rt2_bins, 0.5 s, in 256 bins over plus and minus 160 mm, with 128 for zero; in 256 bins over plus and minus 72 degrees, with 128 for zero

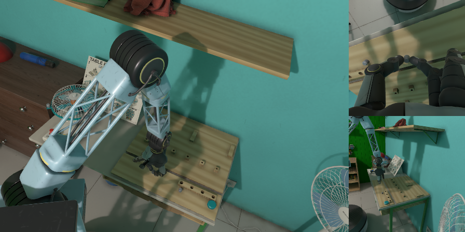R 331 -410 76, 1 0 -100, 80 60 1, 13, tips 0 -20 175, 30 107 171, 0 16 177, -30 107 171. Camera -314 -244 1151, 67 -22 -71, -18 -97 14

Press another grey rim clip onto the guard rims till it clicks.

0 186 204 182 129 128 157 255 128 128 128 128 128 128 128 128 128 128 128 128
